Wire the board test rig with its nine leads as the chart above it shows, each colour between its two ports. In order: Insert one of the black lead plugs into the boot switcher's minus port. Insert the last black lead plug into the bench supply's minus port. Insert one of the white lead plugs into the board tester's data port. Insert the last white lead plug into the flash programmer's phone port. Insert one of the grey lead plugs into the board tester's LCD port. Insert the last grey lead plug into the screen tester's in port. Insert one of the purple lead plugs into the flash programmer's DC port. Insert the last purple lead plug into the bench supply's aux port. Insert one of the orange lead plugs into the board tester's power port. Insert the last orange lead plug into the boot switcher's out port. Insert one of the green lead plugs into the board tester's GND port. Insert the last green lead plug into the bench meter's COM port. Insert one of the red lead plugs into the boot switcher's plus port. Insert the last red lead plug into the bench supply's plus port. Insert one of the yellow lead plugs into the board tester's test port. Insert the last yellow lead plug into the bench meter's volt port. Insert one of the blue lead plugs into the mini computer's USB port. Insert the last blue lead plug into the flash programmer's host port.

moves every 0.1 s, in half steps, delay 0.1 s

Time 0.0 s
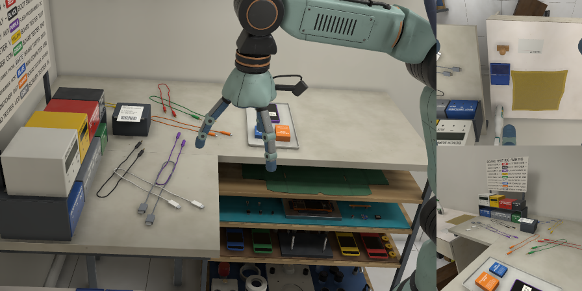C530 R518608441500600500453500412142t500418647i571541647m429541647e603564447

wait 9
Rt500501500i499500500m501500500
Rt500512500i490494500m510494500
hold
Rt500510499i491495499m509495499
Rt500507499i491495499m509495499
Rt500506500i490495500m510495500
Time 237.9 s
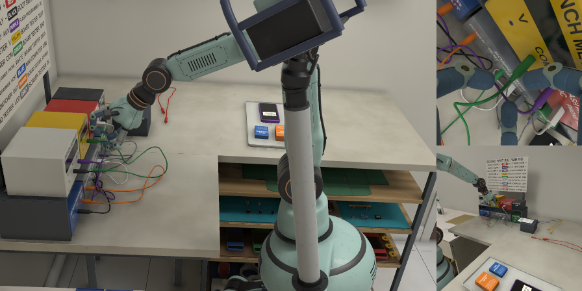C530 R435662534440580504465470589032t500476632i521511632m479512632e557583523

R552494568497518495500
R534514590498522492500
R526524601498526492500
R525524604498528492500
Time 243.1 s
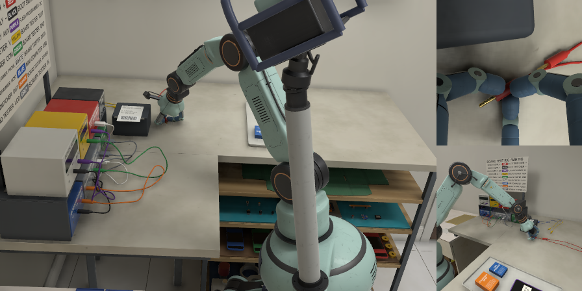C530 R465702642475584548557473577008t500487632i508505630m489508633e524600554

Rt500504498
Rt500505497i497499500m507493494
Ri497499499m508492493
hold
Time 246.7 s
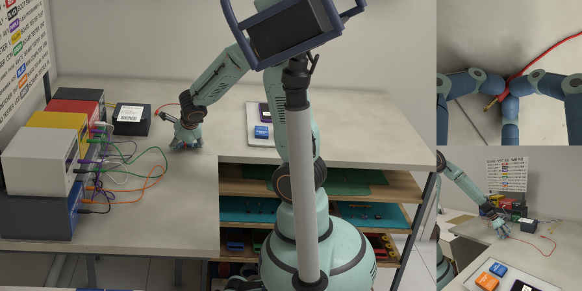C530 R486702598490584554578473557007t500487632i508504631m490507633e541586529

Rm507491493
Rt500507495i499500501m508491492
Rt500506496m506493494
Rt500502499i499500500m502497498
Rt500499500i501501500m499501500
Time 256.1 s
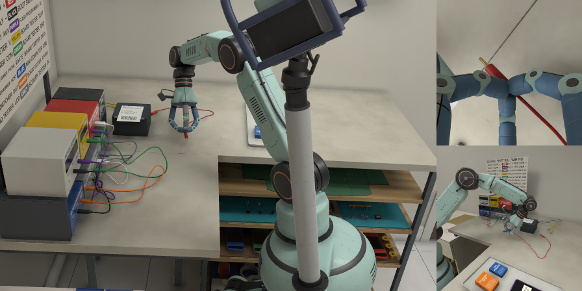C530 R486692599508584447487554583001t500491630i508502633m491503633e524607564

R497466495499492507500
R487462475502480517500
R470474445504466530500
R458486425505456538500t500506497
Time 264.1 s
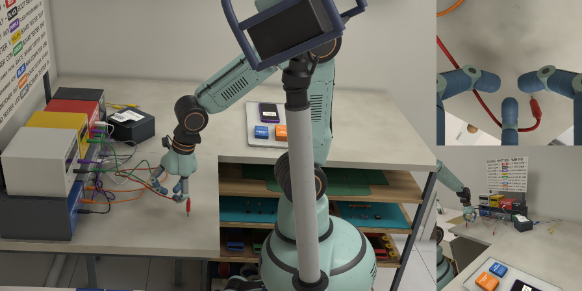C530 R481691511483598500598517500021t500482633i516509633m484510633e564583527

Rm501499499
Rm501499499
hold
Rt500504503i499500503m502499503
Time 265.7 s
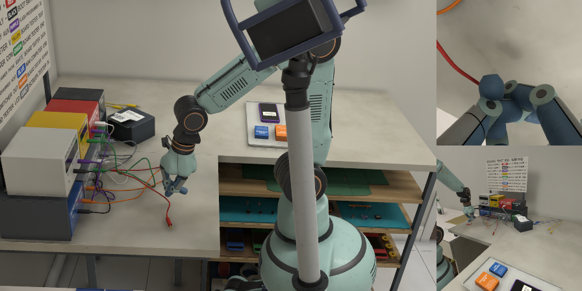C530 R481691511483598500598517500035t500533610i486490626m514478607e563583527

Rt500469525m488522415
Rt500471527i510509398m485523414
Rt500469530i511509398m486523414
Rt500470529m486522415
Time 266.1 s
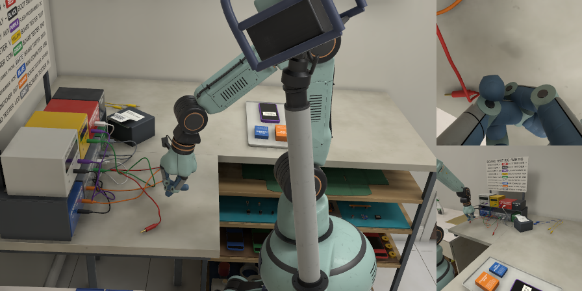C530 R481691511483598500598517500034t500533605i486491626m514478607e563583527

R500496500t500469530i511509399m483523414
R500476500m485523415
R497454504499504498500m485522415
R488440526496520497500t500470530i512509400m482523414
R478438554495538498500t500469530m483523415
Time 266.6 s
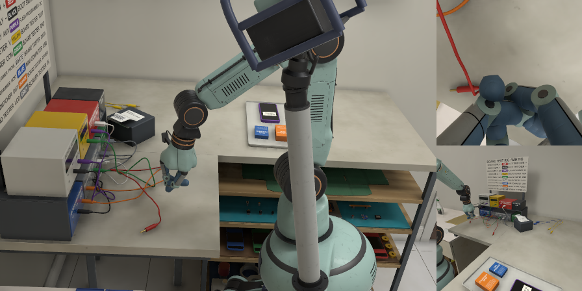C530 R480684512483599500599517497035t500533605i486491625m514478607e567582527

R468456579495550498500m483522415
R462474597494558496500t500469529m480523414
R457482606494566496500i513509401m482523415
R457484606494570496500t500469531m482522416
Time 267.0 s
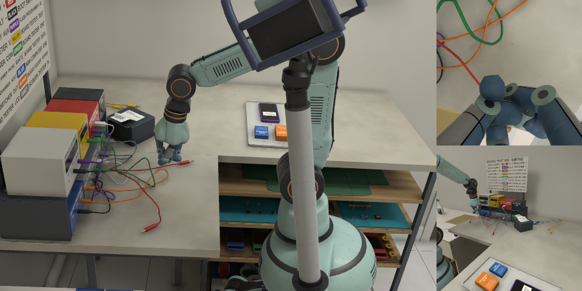C530 R473675531485599501589513457035t500533603i485491625m515478607e562582522

R458484604494570496500t500470531i514508402m479523415
R459486601495570498500t500471529m481523416
R458486599497572499500t500472529m480522416
R460486598496574497500t500470530i515507403m477523415
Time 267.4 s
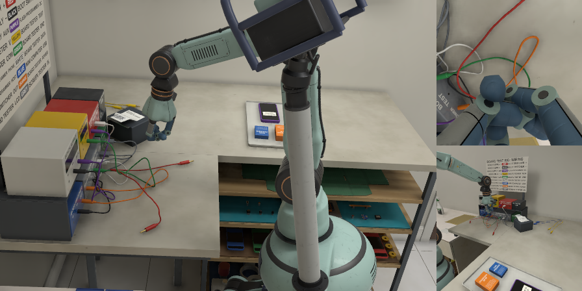C530 R464672553488599502555508417035t500533602i485492624m515478607e548584524

R461486600496574497500i516507404m479523416
R459486601497572499500m479521417
R459484601500570500500i516507405m477522416
R458484604500570500500t500470534m480521417
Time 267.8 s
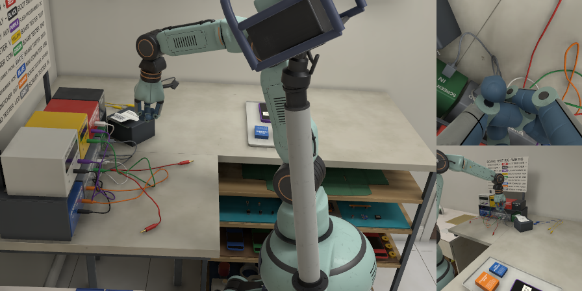C530 R455668576492600504503504400034t500532599i484493624m515479606e533590533

R456484605498566501500i516507406m477523416
R458484604498562501500i517507406m479523417
R462486595500552500500m479521417
R469488581502540499500m477523416
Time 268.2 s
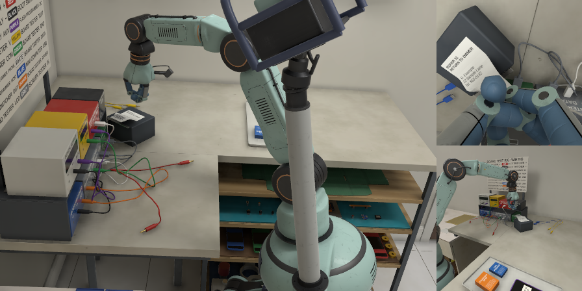C530 R446664599494600506455503411034t500532599i484493624m515479606e519600546

R474492560503528501500m479523417
R481496543501518502500m479521417
R492498520m477523416
R498498505m479522417
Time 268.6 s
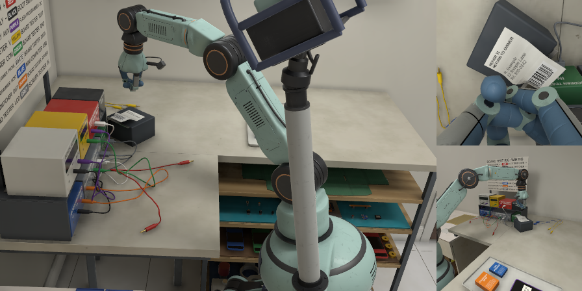C530 R441663611496600507439503421035t500532599i484493624m515479606e513608553

Rm479521417
Rt500470533m477522416
Rt500475529i516506406m483522418
Rt500466536i498495423m500509435
Rt500425549i491490462m509501474
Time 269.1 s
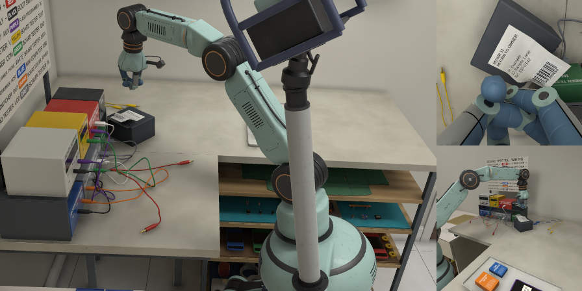C530 R441662611495600507439503421035t500533599i484493623m515479606e513608553

Rt500382541i509500509m491509518
Rt500361528i553525535m449533546
Rt500358519i599554513m400562530
Rt500377500i594557490m404567505
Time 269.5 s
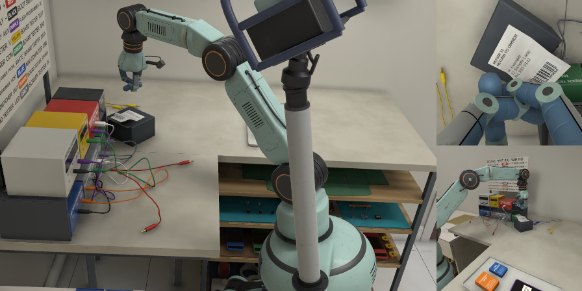C530 R441662611495600507439503421011t500495646i515502651m485486641e513608553

Rt500438474i563539475m436547482
Rt500485488i528518480m470526478
Rt500494495m489513488
Rt500500501i502503497m497506495
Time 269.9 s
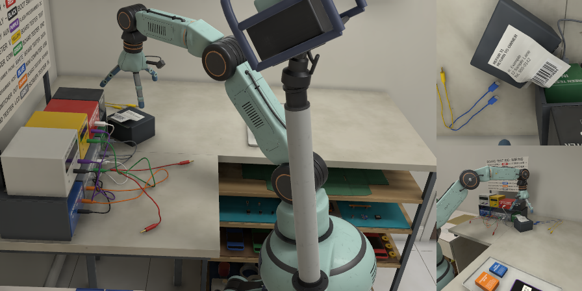C530 R441662611495600507439503421142t500394628i594553632m404550632e513608553

R498514501t500512510i490495509m510497508
R495536503i490495509m511495509
R493550504t500510508i492495506
R495556503t500502502i496498502m505498502
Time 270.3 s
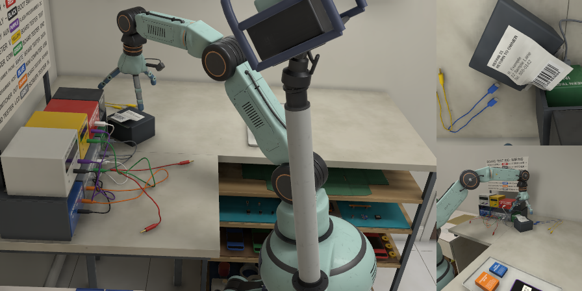C530 R441668611495600507439503421142t500404637i588550637m412549636e512608554

R496554502t500501501i498499500
R498548501t500502502i496498501m490507491
R498544501t500498499i497499500m500501500
R498538501t500502502i498500499m507496505
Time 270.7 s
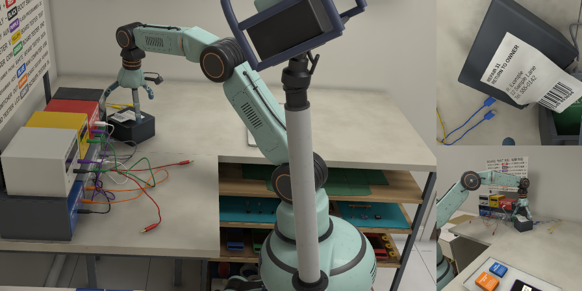C530 R440679612495600507439503421142t500407639i580546643m410552634e511609554

R500538500m511494507
R500538500
R499538498i501500499
R499538498
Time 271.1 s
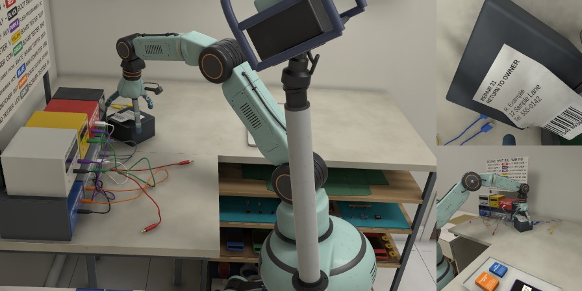C530 R440687612495600507439503421142t500408641i579546641m420546640e510610554

R500526500
hold
R500500500
R500500500
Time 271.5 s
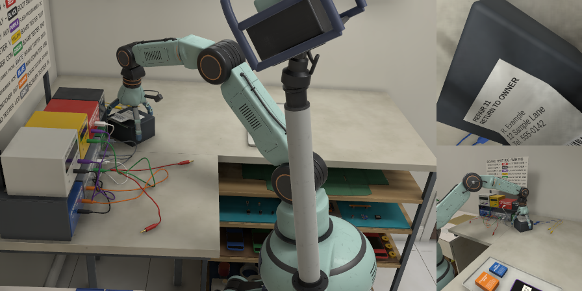C530 R440692611495600507439503421142t500408641i580546641m420546641e510611555

Rt500501501i498499501m502499501
Rt500512506i489494506m511494506
hold
Rt500511504i491495505m509495505
Rt500506501i504502498m496502498
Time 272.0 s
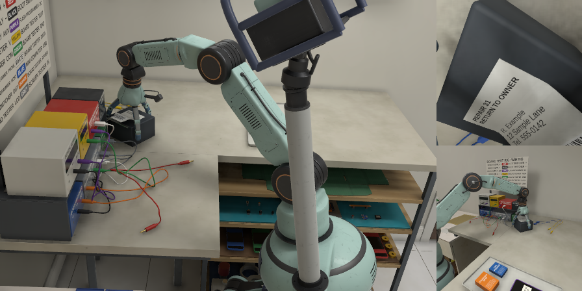C530 R440692611495600507439503421142t500420647i573541645m426542644e510611555

Rt500504500i504503498
Rt500503500m497503498
Rt500504500
Rt500509500
hold
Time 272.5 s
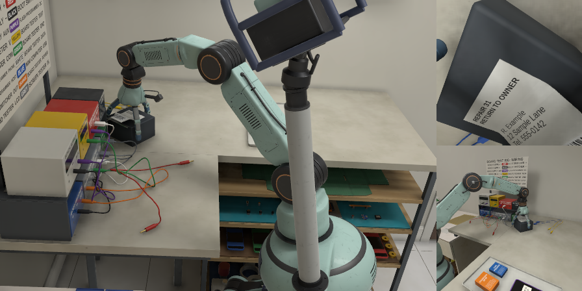C530 R440692611495600507439503421142t500426647i577544643m423545642e510611555

Rt500506500
Rt500503500
Rt500503500
hold
Rt500502500
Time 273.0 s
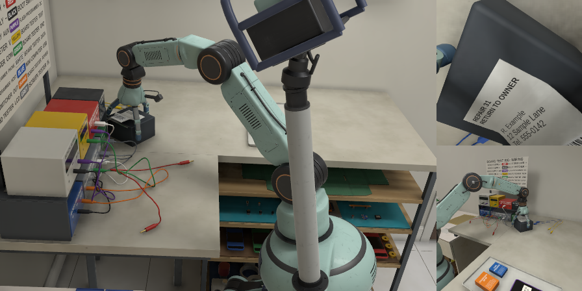C530 R440692611495600507439503421142t500437647i577544643m423545642e510611555

hold
Rt500502500
Rt500492500i496498502m503498502
Rt500496501i491495504m508495504
Rt500502501i485492506m513492506
Rt500508502i485491506m514492506
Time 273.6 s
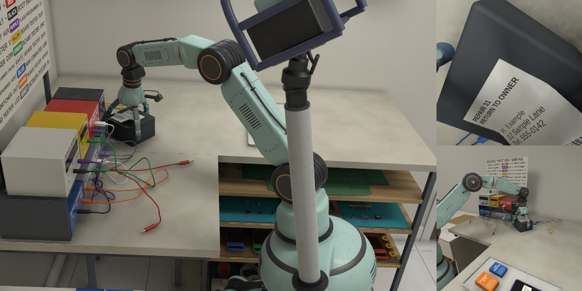C530 R440692611495600507439503421140t500434648i572541645m426542644e510611555

Rt500506501m513493505
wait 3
Ri488496504m511496504
hold
hold
R503502510500488500500t500505500i485494504m514494504
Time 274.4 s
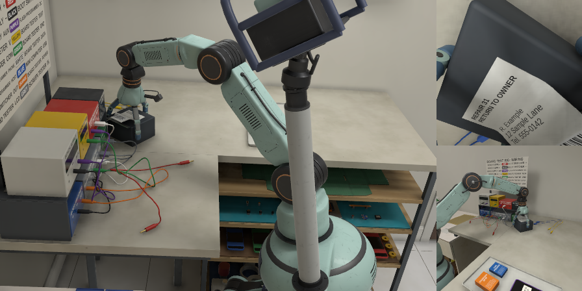C530 R440692611495600508439503421133t500438649i570538646m428539645e510611554

R504502518500478500500t500510500i479491505m520491506
R505502524500472500500i480488505m522492505
R507502528500470500500i481486506m522494506
R508504530500468500500i482485506m523495506
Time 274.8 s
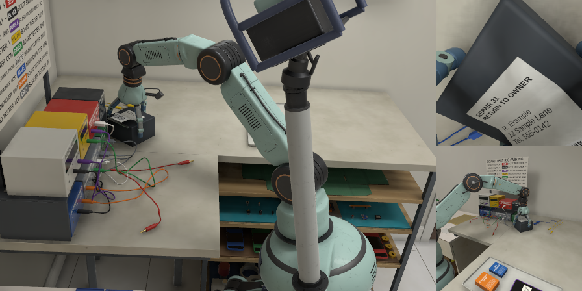C530 R440692614494600507454504411127t500444649i568542646m430536646e510612556

R507504532500466500500i482483506m522497505
R505504533498466501500t500503500
R505504533498466501500t500504500i479487506m519492505
R505504529500466500500t500505500i478492506
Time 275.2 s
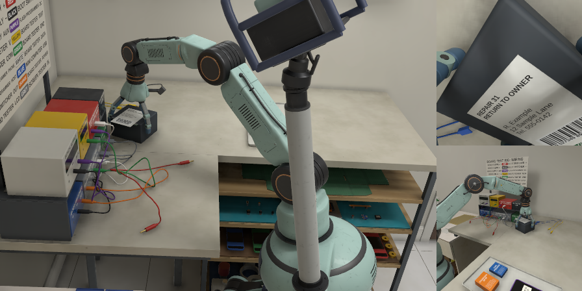C530 R441692619493600505476503403126t500443649i569538646m432536646e510614559

R504504527500466500500
R504504527497468499500t500506500i480490506m519494505
R504504525498472501500i481488506m520496505
R502504517500482500500
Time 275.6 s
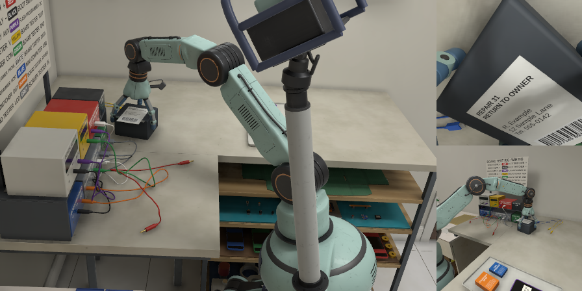C530 R442692623492600504496504400126t500443649i568540646m430534646e510616562

hold
R499504507
R499504507498496501500
hold
hold
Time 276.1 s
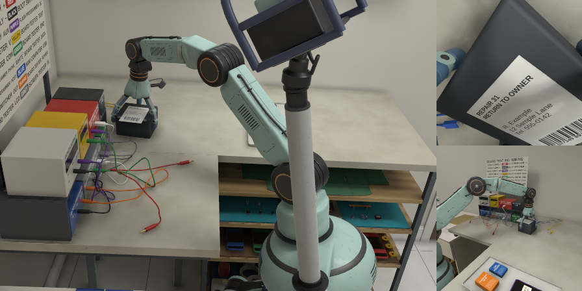C530 R442692623492600504499504400126t500443649i568540646m431534646e510616562

R500504509497488499500
R500504513497480499500
R499504516500476500500i482487506
R499504516500476500500t500505500m521497505
